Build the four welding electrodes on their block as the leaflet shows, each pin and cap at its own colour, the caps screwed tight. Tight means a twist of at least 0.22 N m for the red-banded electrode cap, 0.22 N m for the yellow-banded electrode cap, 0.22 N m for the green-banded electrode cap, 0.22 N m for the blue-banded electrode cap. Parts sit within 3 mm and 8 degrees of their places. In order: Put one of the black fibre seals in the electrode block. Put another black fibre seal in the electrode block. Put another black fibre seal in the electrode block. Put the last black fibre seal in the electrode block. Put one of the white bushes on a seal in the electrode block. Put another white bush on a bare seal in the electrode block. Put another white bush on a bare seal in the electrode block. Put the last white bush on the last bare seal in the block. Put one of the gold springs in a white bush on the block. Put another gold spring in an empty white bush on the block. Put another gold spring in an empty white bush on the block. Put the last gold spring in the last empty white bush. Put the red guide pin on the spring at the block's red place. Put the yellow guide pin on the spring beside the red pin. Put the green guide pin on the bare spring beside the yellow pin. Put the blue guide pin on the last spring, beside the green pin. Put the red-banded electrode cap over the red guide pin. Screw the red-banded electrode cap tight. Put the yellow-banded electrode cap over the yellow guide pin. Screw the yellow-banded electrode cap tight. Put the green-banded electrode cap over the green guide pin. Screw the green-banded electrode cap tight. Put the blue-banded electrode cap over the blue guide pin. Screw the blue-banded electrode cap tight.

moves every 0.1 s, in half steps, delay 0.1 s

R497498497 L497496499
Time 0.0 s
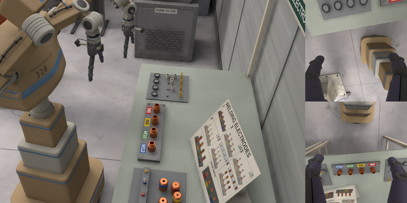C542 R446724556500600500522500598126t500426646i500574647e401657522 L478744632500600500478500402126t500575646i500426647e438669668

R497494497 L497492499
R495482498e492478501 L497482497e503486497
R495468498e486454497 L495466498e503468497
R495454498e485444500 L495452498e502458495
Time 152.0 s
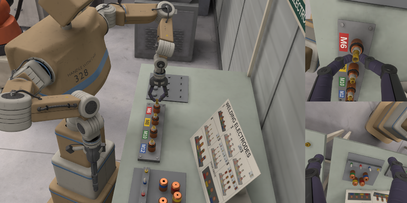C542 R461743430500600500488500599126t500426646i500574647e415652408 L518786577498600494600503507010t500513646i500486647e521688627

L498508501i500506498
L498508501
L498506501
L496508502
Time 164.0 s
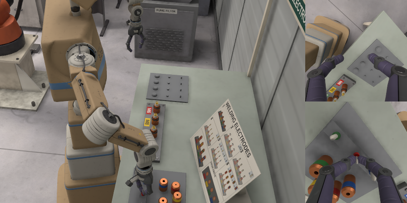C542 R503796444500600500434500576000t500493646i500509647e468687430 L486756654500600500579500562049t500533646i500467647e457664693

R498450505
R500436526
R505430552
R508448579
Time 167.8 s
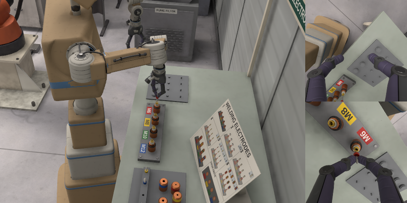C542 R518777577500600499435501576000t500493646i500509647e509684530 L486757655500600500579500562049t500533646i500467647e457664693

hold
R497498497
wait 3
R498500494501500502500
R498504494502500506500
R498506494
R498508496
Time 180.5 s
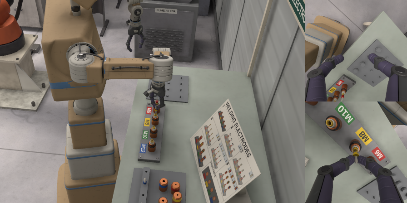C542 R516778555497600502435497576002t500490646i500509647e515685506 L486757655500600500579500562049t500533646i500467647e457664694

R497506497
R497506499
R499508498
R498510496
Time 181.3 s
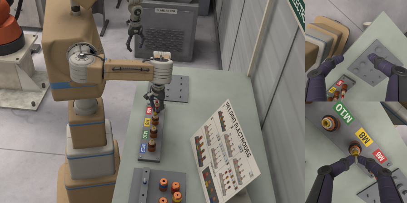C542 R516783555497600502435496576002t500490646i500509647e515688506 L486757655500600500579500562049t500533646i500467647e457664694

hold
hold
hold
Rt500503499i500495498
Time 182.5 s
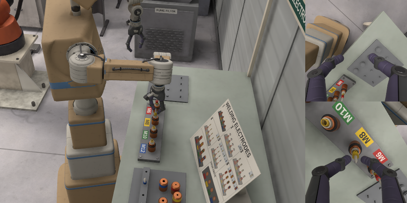C542 R516784555497600502435496576018t500482646i500517647e515689507 L486757655500600500579500562049t500533646i500467647e457664694

R497466497
R497448482t500498500i500502500
R494438455e503448457 Le504502498
R490452426e500446435
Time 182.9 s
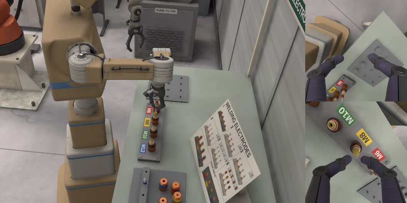C542 R516776553497600502435496576019t500482646i500517647e515685504 L486757655500600500579500562049t500533646i500467647e457664694

R488480401498500501500e496472415
R485504389498500501500e490496402
R486512386e482504401
R485512389e473504403
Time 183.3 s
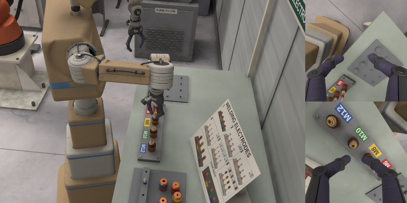C542 R513773532498600502435497576021t500481646i500519647e515678486 L486756655500600500579500562049t500533646i500467647e457664694

R483512390e464514400
R485512389497500499500
R486512391
R485512389
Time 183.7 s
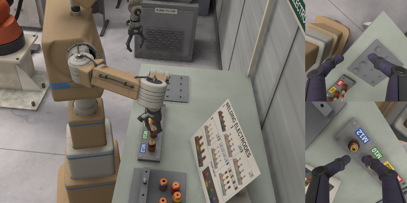C542 R511776508498600501435498576021t500481646i500519647e507680463 L486756654500600500579500562049t500533646i500467647e457664694

R485512389
R485512389499500498500
R486512391
R486512391
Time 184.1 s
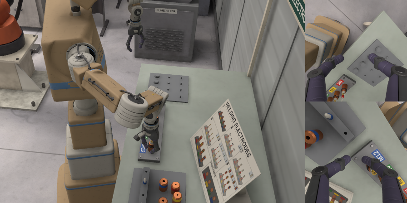C542 R508779484499600502435498576021t500481646i500519647e491682443 L486756654500600500579500562049t500533646i500467647e457664694

R486512391497500499500
R487510393
R487510393
R485510395
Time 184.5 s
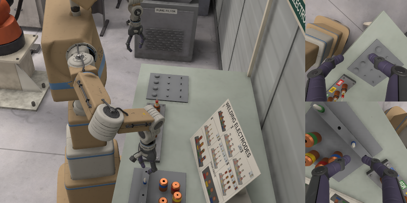C542 R506782462499600501435498576021t500481646i500519647e472684432 L486756654500600500579500562049t500533646i500467647e457664694

R487512393
R487510403497500497500
R489510418
R492508440
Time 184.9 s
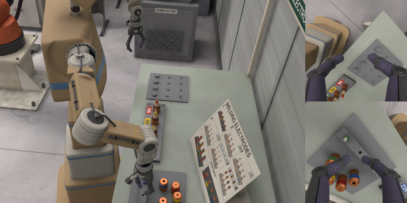C542 R503785437499600501435499576021t500481646i500519647e460685428 L486756654500600500579500562049t500533646i500467647e457664694

R494508461
R497506477
R496504491
R497502497
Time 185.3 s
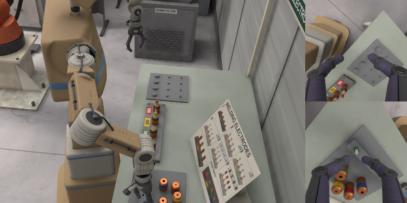C542 R502788429500600500435500576021t500481646i500519647e459685427 L486756654500600500579500562049t500533646i500467647e457664694

hold
hold
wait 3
R498496505
R499496507
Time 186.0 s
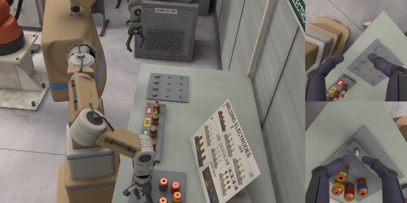C542 R502788428500600500435500576021t500481646i500519647e459686427 L486756654500600500579500562049t500533646i500467647e457664694

hold
hold
hold
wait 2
R496508502
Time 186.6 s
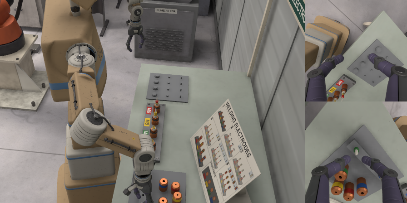C542 R502788429500600500435500576021t500481646i500519647e459686427 L486756654500600500579500562049t500533646i500467647e457664694

R496520502
R496528502
R496528502
R496522502
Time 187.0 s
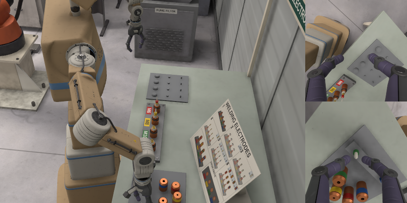C542 R502794429500600500435500576021t500481646i500519647e461686428 L486756654500600500579500562049t500533646i500467647e457664694

R498514501t500506500i500495500
R496508502
Rt500506500i500495500
R498498501t500506500i500494500
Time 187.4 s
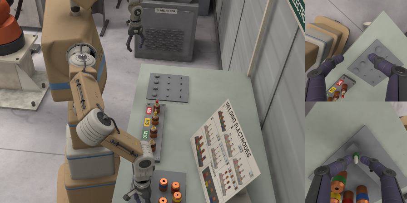C542 R502797429500600500435500576013t500486646i500515647e464687429 L486756654500600500579500562049t500533646i500467647e457664694

Rt500506500i500494500
Rt500506500i500494500
Rt500502499i500497499
Rt500505497i500492496
Rt500506496i500491495
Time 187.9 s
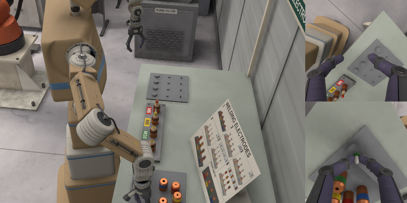C542 R502797429500600500435500576005t500490647i500512648e464687429 L486756654500600500579500562049t500533646i500467647e457664694

Rt500507497i500490496
hold
hold
R497488503
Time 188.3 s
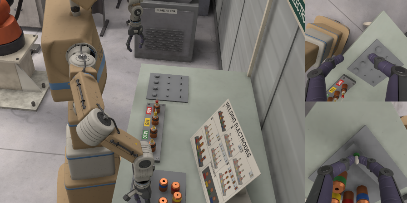C542 R502797429500600500435500576004t500491646i500511647e464687429 L486756654500600500579500562049t500533646i500467647e457664694

R497476503
R498462501
R499450507
R502442534
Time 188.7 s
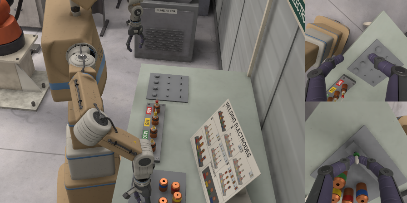C542 R502794429500600500435500576004t500491646i500511647e461686428 L486756654500600500579500562049t500533646i500467647e457664694

R505440567
R509456592
R511476606
R511486613
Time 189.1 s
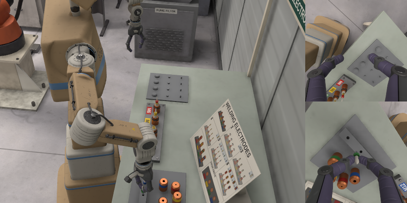C542 R503782442501600499435501576004t500491646i500511647e459685427 L486756654500600500579500562049t500533646i500467647e457664694

R511488613
R511486611
R510486613
R510486613
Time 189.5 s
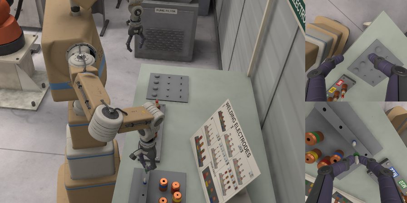C542 R506780466500600499435501576004t500491646i500511647e474685432 L486756654500600500579500562049t500533646i500467647e457664693

R509488612e591494561
R510488609
R511486611
R509486612e580490594
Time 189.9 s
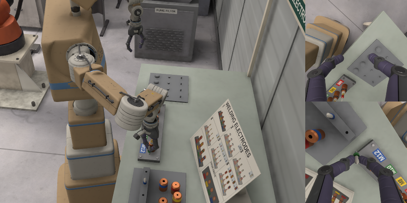C542 R509777490500600499435501576004t500491646i500511647e493684446 L486756654500600500579500562049t500533646i500467647e457664694

R511486613e575484603
R511488613e561488607
R509490607e550480607
R508490595e537480595
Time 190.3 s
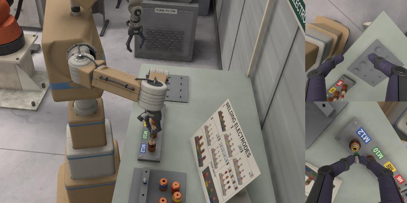C542 R511776511500600499435501576004t500491646i500511647e509682467 L486757654500600500579500562049t500533646i500467647e457665694

R507498571e522498571
R504504550e511506552
R501508528
R499508513
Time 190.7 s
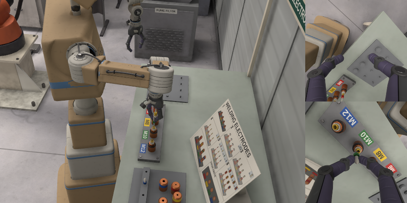C542 R514775531500600499435500576004t500491646i500511647e514680485 L486757655500600500579500562049t500533646i500467647e457664694

R500506504
R499504498
R497500497502500499500
hold
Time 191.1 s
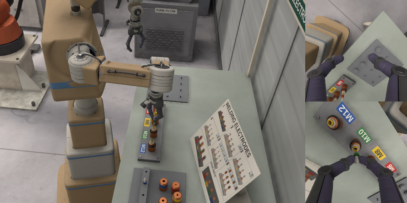C542 R514777533500600500435500576004t500491646i500511647e515682487 L486756655500600500579500562049t500533646i500467647e457664694

hold
R499498498
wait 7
R498498496
R498498494
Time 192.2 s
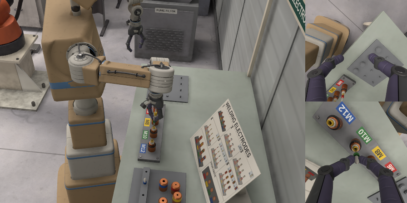C542 R514777533500600500435500576004t500491646i500511647e515682486 L486756655500600500579500562049t500533646i500467647e457664694

hold
hold
R497498499
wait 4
R497500499
R498502496502500504500
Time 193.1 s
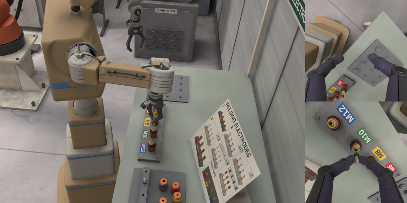C542 R514777533500600500435500576004t500491646i500511647e515682486 L486756655500600500579500562049t500533646i500467647e457664694

R498506494
R497506497
R497506499
R497506499
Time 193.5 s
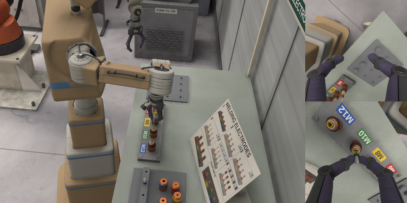C542 R514779532498600501435498576004t500491646i500511647e514683485 L486756655500600500579500562049t500533646i500467647e457664694

R497508499
R497508499
R499508498
R499510498
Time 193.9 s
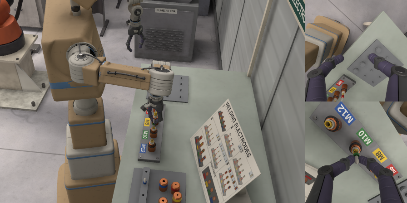C542 R514781532498600501435498576004t500491646i500511647e515685485 L486756655500600500579500562049t500533646i500467647e457664694

R497510497
R497508497
R497504499
hold
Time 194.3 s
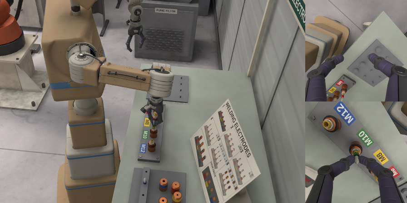C542 R514783532498600501435498576004t500491646i500511647e514686485 L486756655500600500579500562049t500533646i500467647e457664694

hold
hold
Rt500503499i500495498
Rt500499500i500499500
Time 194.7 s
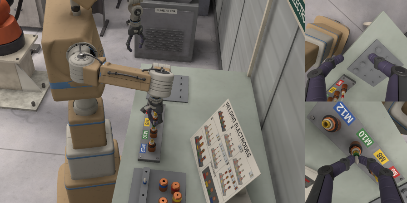C542 R514784532498600501435498576004t500491646i500511647e514687486 L486756655500600500579500562049t500533646i500467647e457664694

Rt500498500i500502500
Rt500496500i500504500
Rt500493500i500507500
hold
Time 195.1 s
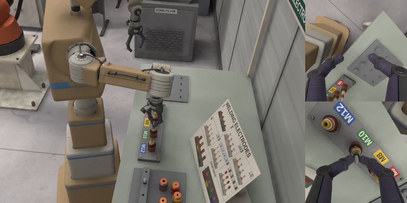C542 R514784532498600501435498576008t500488646i500513647e514687486 L486756655500600500579500562049t500533646i500467647e457664694

Ri500503500
hold
R499488498
R499468498
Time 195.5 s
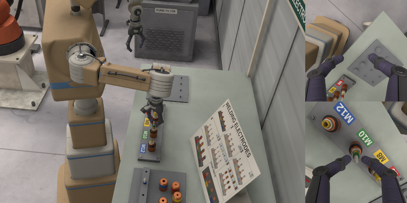C542 R514784532498600501435498576019t500482647i500518647e514687486 L486756655500600500579500562049t500533646i500467647e457664694

R496450485t500498500i500502500
R492442460
R488456431
R487490408
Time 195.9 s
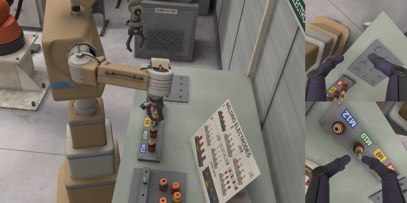C542 R513775528499600501435498576022t500481647i500519647e513681480 L486757655500600500579500562049t500533646i500467647e457664694

R486512397e462500412
R485520395
R484520398497500499500
R484520398
